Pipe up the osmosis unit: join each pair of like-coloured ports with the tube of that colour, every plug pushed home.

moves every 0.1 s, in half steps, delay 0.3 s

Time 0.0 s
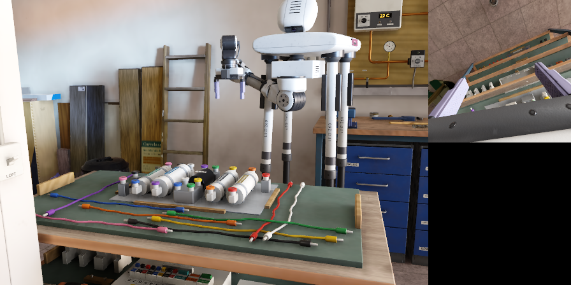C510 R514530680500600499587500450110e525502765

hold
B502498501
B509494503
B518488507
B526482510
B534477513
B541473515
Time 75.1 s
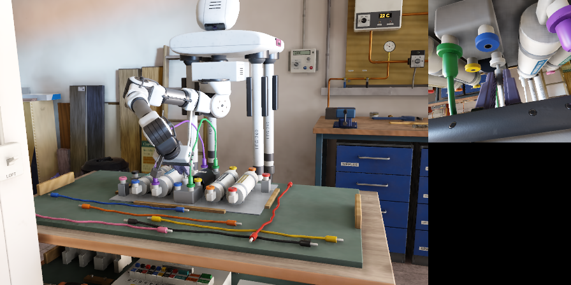C510 R474580561525569568406501533013e431516604

R501520502
hold
hold
R501506502
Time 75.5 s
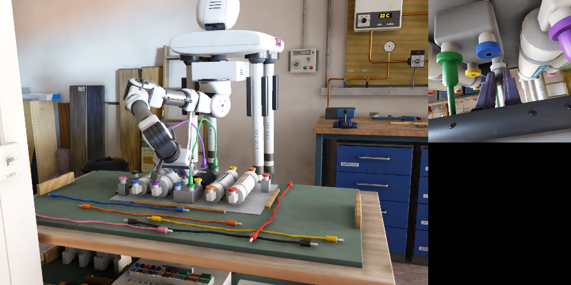C510 R473582561525568569406501533013e431518603

R501498502
hold
R501496502
hold
hold
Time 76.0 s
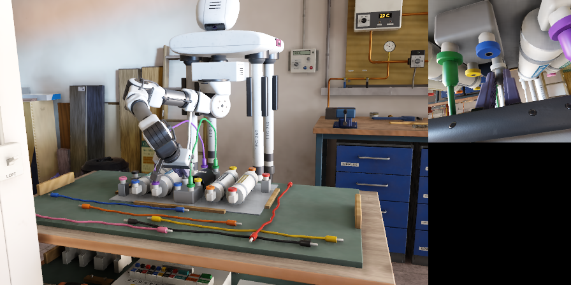C510 R473582561525568569406501533013e431518603

R500500500
hold
hold
hold
R500500500500500500513
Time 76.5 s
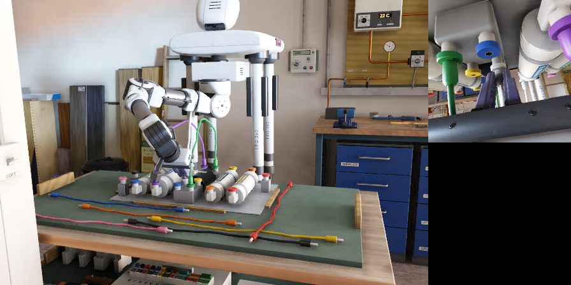C510 R473582561525569568406501533013e431517604

hold
hold
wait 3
R498496494497496500500
R489484475493488501500
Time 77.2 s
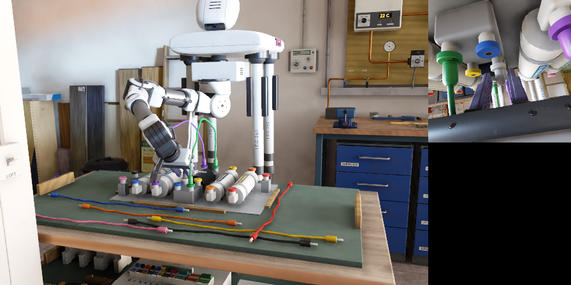C510 R473582561525569568406501533026e431517604

R481478459492478499500e533472474
R475478455490470495500e538472470
R473484460489466493500
R474490464491464492500e527490479
R477494467492462491500e533484474
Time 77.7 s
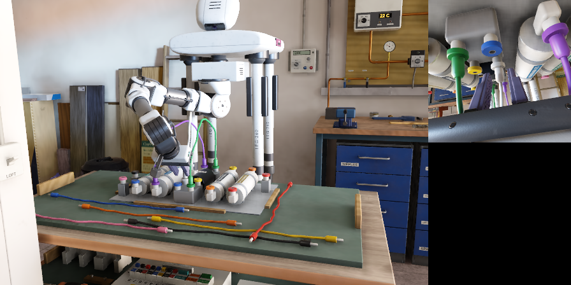C510 R471579556519571567403503525026e434515601

R481496466492464491500e529490478
R489498465491464489500
R493500464489464491500
R499500464488464489500
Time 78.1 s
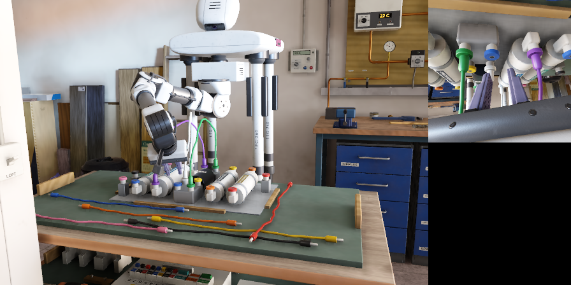C510 R466576548506575566400510498026e441512595

R507498462488466489500
R513498463490466488500
R517498464488466486500
R521496466490466485500
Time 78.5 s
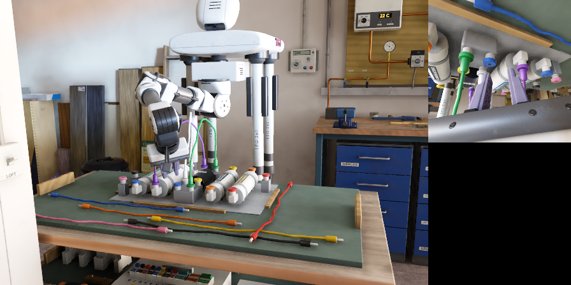C510 R464576541495580560406516471026e445512591

R527494469491466484500
R529492470491468484500
R531490471493468482500
R533488474496468483500
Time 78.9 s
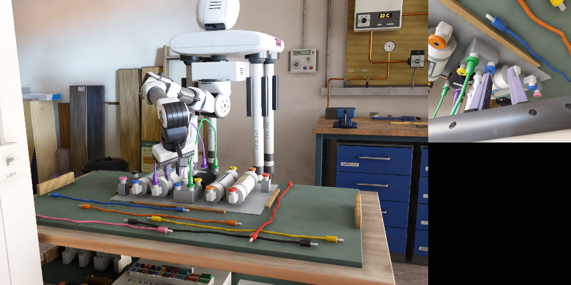C510 R468575533489585551418522447026e449512589

R535488476497466481500
R537486476499466483500
R539484478500468482500
R541482481503468482500e532494488
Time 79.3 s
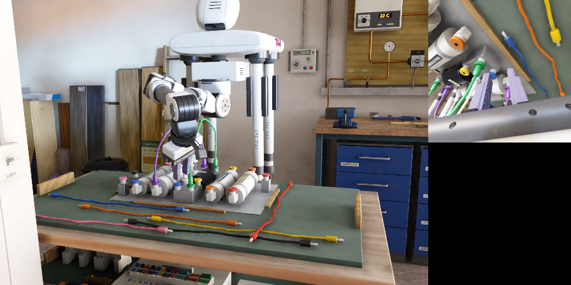C510 R474573527488589545437528428026e453513586

R541482483503468482500e538484486
R542482485504466483500e540490485
R545484488504466483500e537500482
R548486491506466482500
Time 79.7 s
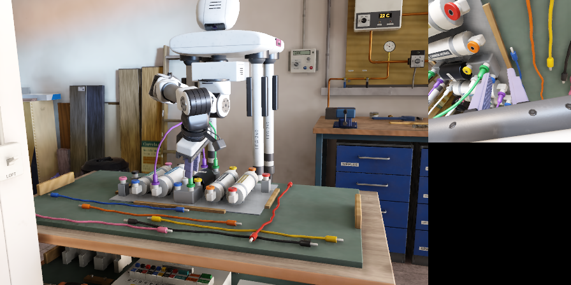C510 R483570522490590542461535415026e459513583

R549486495507468484500
R552486500507468484500
R556486504507466484500e538488492
R557490509507466484500e535486494
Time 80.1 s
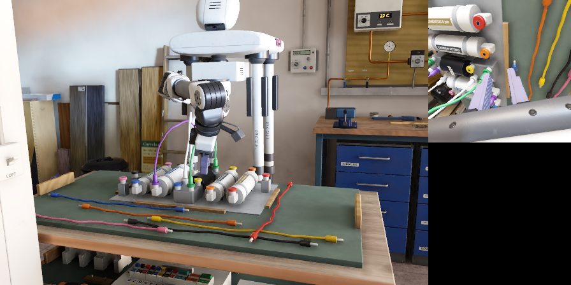C510 R493566519491590543489542410026e467512579

R560492515506468482500e525494492
R564496522506468482500
R567502532504468480500
R570506542503468479500
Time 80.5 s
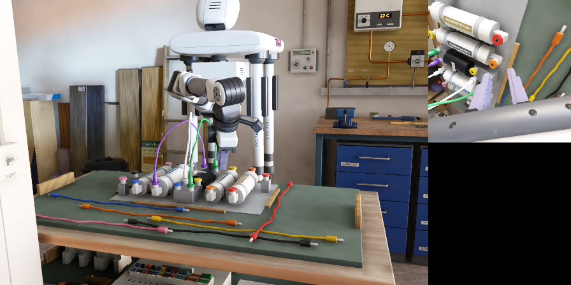C510 R504563520491589545517546413026e474511577

R570512551502472477500
R572518560500474476500
R570524567501476473500
R567526572501478473500e467514507
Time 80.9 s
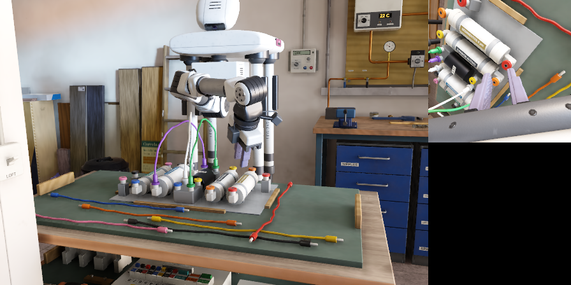C510 R519563527492589546543544421026e475511577

R565530576499482472500e465516509
R563534580499484472500e462526508
R560536580501484470500e465536506
R557538580502484469500e470540505
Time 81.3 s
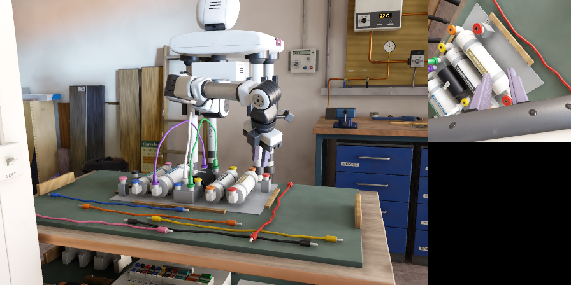C510 R534568541500589545565534432026e469513578

R557540580502484469500
R555540577504484471500
R551540572505484472500
R545538562506484474500
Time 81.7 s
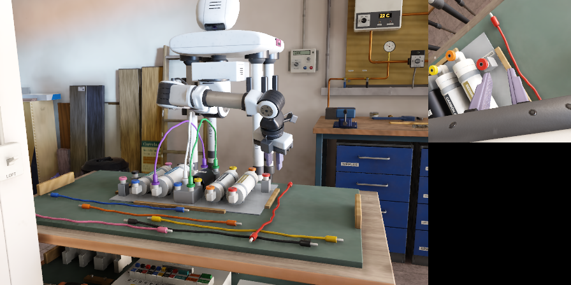C510 R547576558513588546579519441026e463520580

R535530544509484479500
R523522527508486488500
R512512511
R503502503502498499500
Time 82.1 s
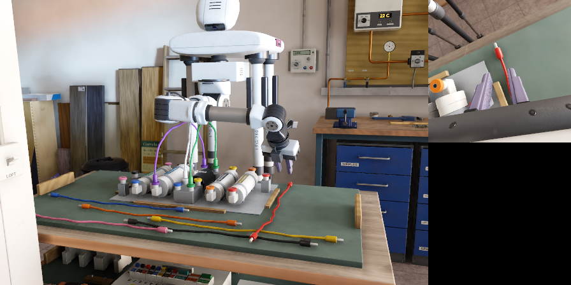C510 R558584573525583551588503452026e460532579

hold
hold
hold
R509530523
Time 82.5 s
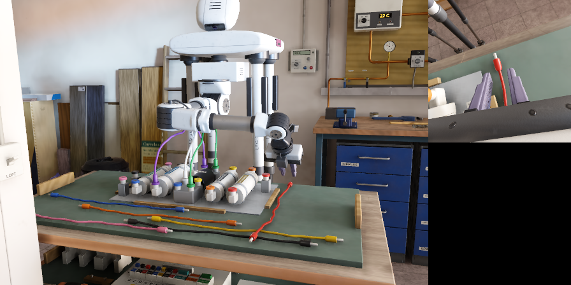C510 R561587577526579555591500458026e462536578

R515556545502498499500
R514556541
R508540522
R503524510
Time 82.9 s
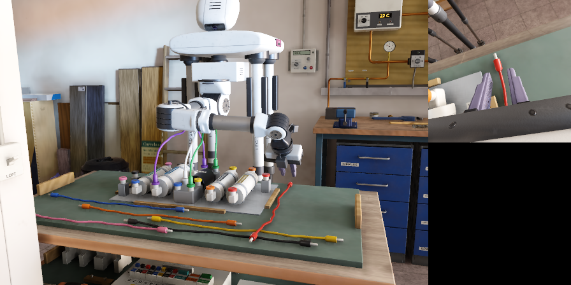C510 R562589578526579555591500458026e462538578

R501514504
hold
R500502500
R500500500500500500474
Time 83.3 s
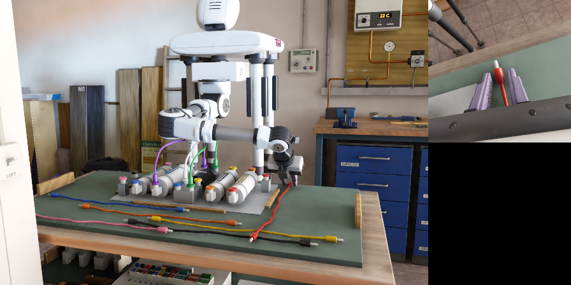C510 R564599585526579556591499458026e462543579

hold
hold
hold
hold
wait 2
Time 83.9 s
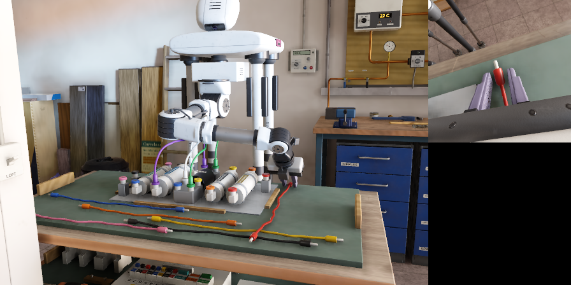C510 R564600585526579556591499458026e462543579

hold
R494478500493504504500e493466501
R486452499485510507500
R473436496478514511500
R461432494475516516500
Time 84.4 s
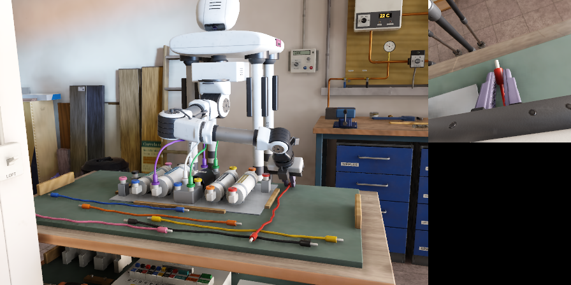C510 R564600585526579556591499458013e462543579

R455436491473518518500
R457446489474518519500
R466458487474520519500
R476470487476522521500
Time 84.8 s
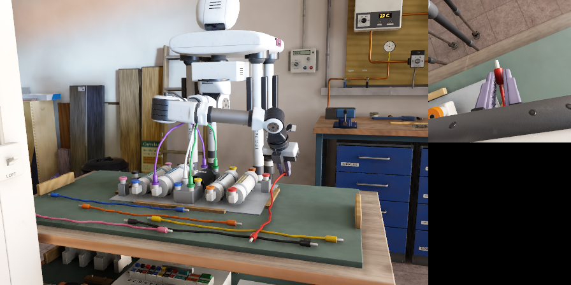C510 R558587584524588541587500450013e457527581

R487482488476524521500e518440511
R494490487478524521500e524470498
R498496486478524521500e528500484
R500500487480524523500e536500480
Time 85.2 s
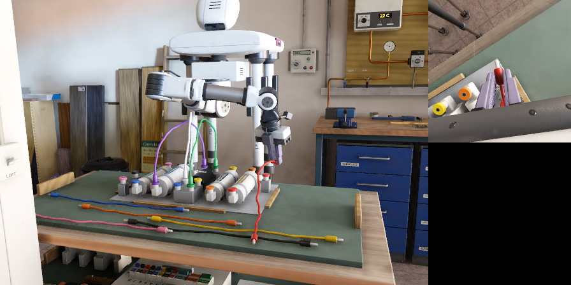C510 R551578581515597520578501437013e454510587

R499504490478522524500e544500478
R498504491480522525500e548496480
R495502491481522527500e551504477
R491502489481522527500e551502480
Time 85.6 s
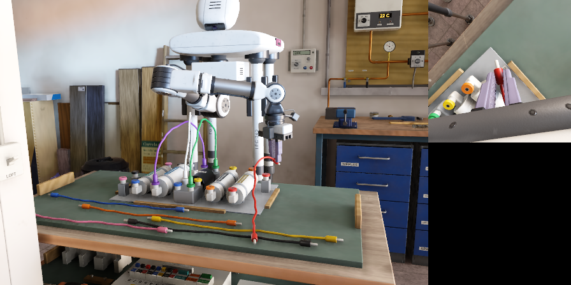C510 R550576579502600503565501424013e460506585

R489500491484522527500
R488498492485522529500
R488496492485520529500
R487496490485520529500
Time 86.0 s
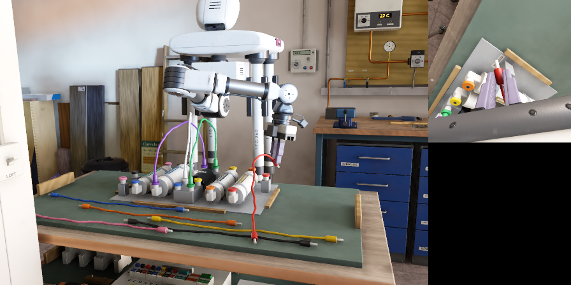C510 R549577577482598490551501414013e470507580

R487494488486522530500
R487494488488522532500
R488492489490520532500
R487490488492520531500e558484503
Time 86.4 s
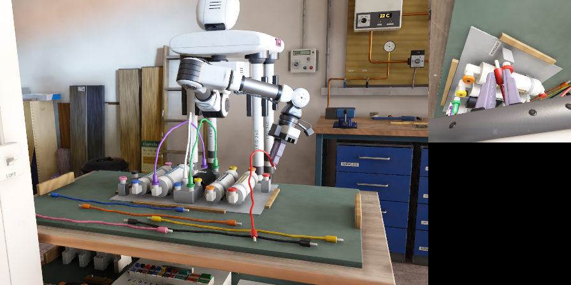C510 R547577575460590484537500407013e482501579

R486492486492522531500e555488503
R487494488492522528500
R488500489495518525500
R489506491497512518500
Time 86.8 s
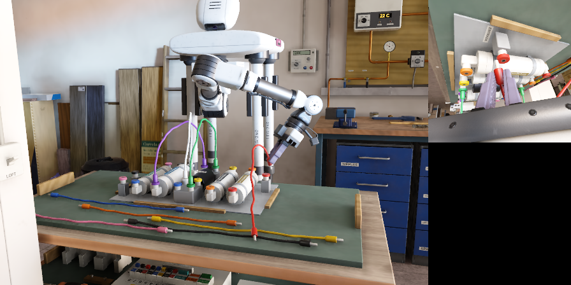C510 R544575572438577486522499402013e495498578

R495506494499506511500
R497502497
hold
hold
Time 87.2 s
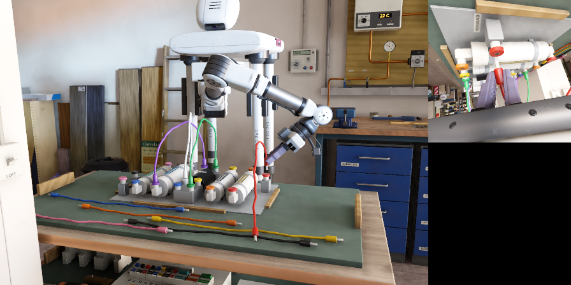C510 R541575570424564492508498400013e503500578

hold
hold
hold
hold
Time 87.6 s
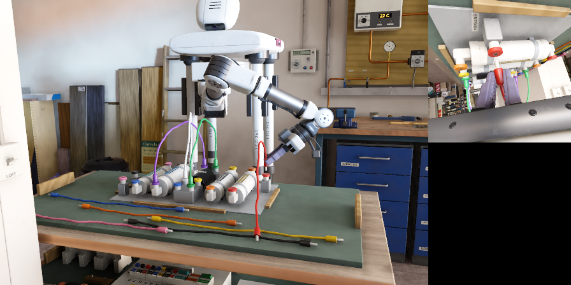C510 R541575569422563493508498400013e504501578

hold
R500506500
R500514500
R500516500499500498500
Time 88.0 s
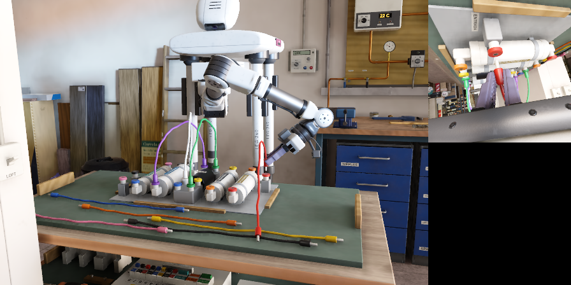C510 R541575569422563493508498400013e504501578

R500514500
R500512500
R500512500
R500510500
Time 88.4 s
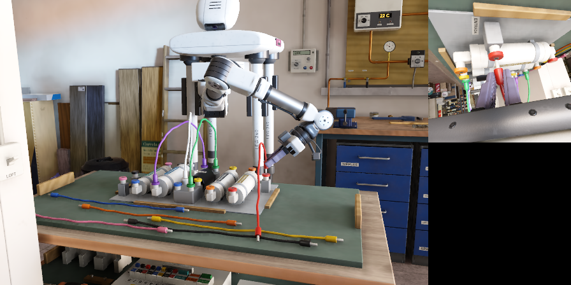C510 R541577569423563493508498400013e504502577

hold
hold
R500514500
R500522500
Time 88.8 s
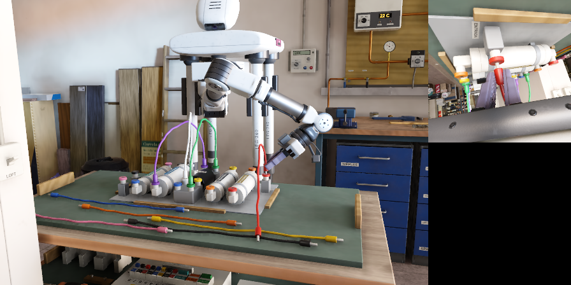C510 R541579569422563493508498400013e505503577

R500524500
R500524500
R500524500
hold
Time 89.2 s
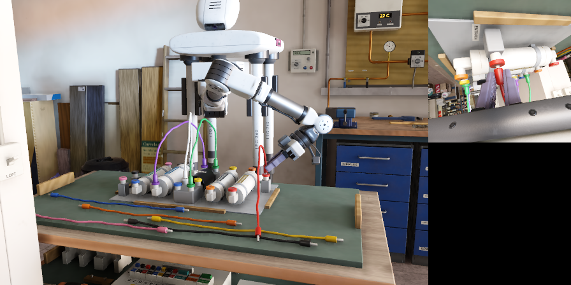C510 R541580569422562492508498400013e505504576

hold
R500508500
R500500500
R500498500
hold
